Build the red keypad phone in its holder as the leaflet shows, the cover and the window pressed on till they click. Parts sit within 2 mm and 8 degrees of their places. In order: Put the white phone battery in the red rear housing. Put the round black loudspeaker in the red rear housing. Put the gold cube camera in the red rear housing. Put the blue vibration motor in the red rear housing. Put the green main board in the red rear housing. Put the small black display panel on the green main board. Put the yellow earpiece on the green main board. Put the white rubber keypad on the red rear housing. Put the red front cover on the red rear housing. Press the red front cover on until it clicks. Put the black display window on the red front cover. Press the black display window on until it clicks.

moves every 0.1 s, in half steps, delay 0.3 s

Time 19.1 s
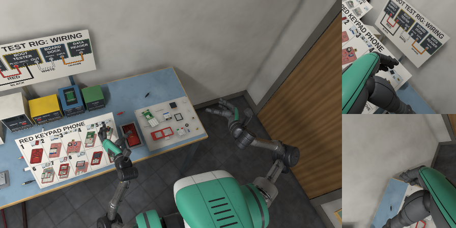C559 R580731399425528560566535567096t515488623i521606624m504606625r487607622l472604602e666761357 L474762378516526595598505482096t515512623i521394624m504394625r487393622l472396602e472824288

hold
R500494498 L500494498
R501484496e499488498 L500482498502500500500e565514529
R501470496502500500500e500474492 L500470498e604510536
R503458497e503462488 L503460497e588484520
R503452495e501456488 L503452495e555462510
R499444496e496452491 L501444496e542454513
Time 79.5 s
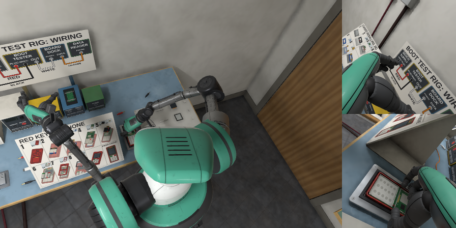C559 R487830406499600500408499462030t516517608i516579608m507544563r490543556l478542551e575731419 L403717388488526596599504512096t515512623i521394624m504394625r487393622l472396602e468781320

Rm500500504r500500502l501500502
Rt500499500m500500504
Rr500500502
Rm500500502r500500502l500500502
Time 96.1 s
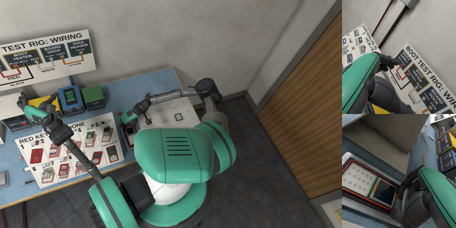C559 R481830418497600500405497470004t518533607i518559608m507545563r490542556l478542551e573735418 L403717388488526596599504512096t515512623i521394624m504394625r487393622l472396602e468781320

hold
Rt500505498i501495498
Rt500502499i500498499
Rt500499500i500501500
Rt500498500i500502500
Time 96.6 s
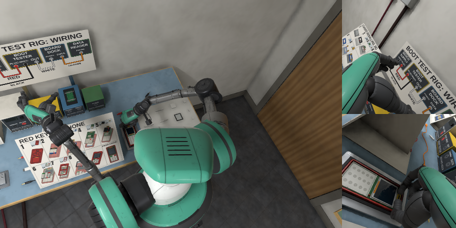C559 R481830418497600500405497470004t518533607i518559608m507545563r490542556l478542551e573735418 L403717388488526596599504512096t515512623i521394624m504394625r487393622l472396602e468781320

Rt500497501i500503500
Rt500499500m500499503r500499502l500499502
Rm500499507r500499504l501498503
Rm500499509r500497505l501498506
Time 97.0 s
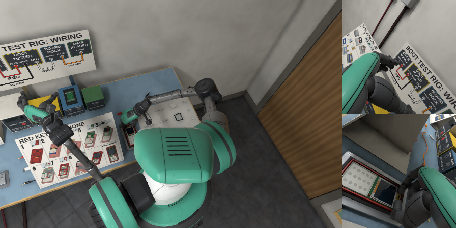C559 R481830418497600500405497470007t517531607i518561608m507545563r490542556l478542551e573735418 L403717388488526596599504512096t515512623i521394624m504394625r487393622l472396602e468781320

Rr500499506l500499504
Rm499500505l500500503
Rr500501503l500500502
R500498500t500498500i499503499r500500502
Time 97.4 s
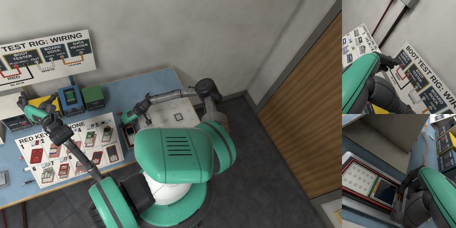C559 R481830418497600500405497470007t517531607i518562608m507543571r490540561l479540556e573735418 L403717388488526596599504512096t515512623i521394624m504394625r487393622l472396602e468781320

R500488500t500493500i499508499m500500501r500500502l500500502
R506476500502504500500t499488501i498513499r500500502
R532474500502518500500t497488501i498513500l500500501
R558478499500532498500t499491500i499508500l501499501e540436506
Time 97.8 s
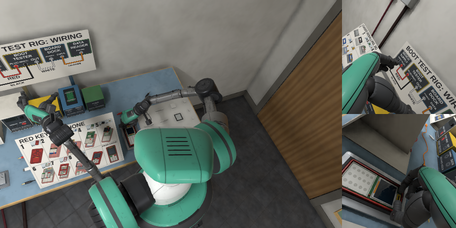C559 R481829418497600500405497470011t517529607i517565608m506543574r490540565l478540558e573734419 L403717388488526596599504512096t515512623i521394624m504394625r487393622l472396602e468781320

R564486497500536498500t499496500e540442502
R556494493498532500500e546474496
R549498490498528500500e573520485
R548498494498528500500e585542476
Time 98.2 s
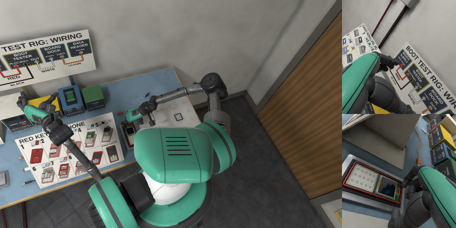C559 R491825418498600502401498488029t516516607i516578608m506543574r490540566l479539560e580723420 L403717388488526596599504512096t515512623i521394624m504394625r487393622l472396602e468781320

R550496500500530498500e584538470
R570498497500540498500e590534458
R604500495500560498500e613526437
R630500494500574498500e620504426
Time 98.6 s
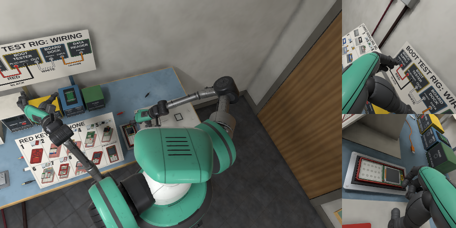C559 R504824417499600501401498513029t515516607i516578608m506543574r490540566l479539560e597729415 L403717389488526596599504512096t515512623i521394624m504394625r487393622l472396602e468781320

R638498495500578498500e602482427
R636498494500578500500
R636500494500580498500
R622506494498572498500
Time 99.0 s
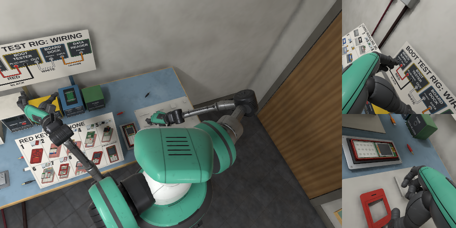C559 R528824416500600501417500556029t515516607i516578608m506543574r490540566l479539560e620730401 L404717388488526596599504512096t515512623i521394624m504394625r487393622l472396602e468781320

R598510495498556498500
R564514495498536498500
R530512497498518498500
R508510498
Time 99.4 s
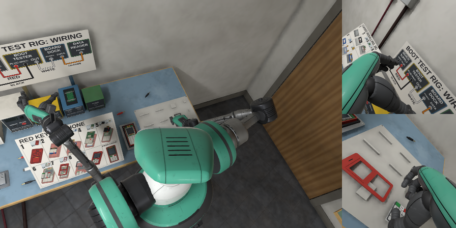C559 R554825415500600500455500589029t515516607i516578608m506543574r490540566l479539560e631722390 L403717388488526596599504512096t515512623i521394624m504394625r487393622l472396602e468781320

hold
hold
hold
R500508500t500499500i500501500
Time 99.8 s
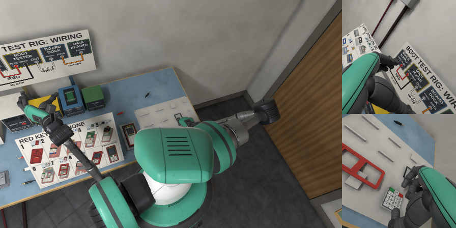C559 R557827415501600500462501593029t515516607i516578608m506543574r490540566l479539560e631722389 L403717388488526596599504512096t515512623i521394624m504394625r487393622l472396602e468781320

R500516500
R500520500
R500518500
R502514500
R500508500
